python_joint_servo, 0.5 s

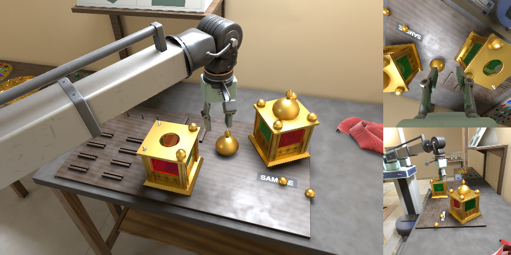R joints -54 95 168 168 0 -95 115, 510 644 197, 0 0 -100, -87 -49 0, 42. Torso joints 662. Camera 628 131 659, -26 70 -67, 95 30 -6
arm.servo_j([-0.950, 1.662, 0.168, 0.168, 0.001, -1.664, 2.005])
arm.gripper.move(0.042)
torso.move(0.662)

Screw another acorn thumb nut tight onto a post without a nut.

arm.servo_j([-0.860, 1.591, 0.194, 0.194, 0.000, -1.595, 0.717])
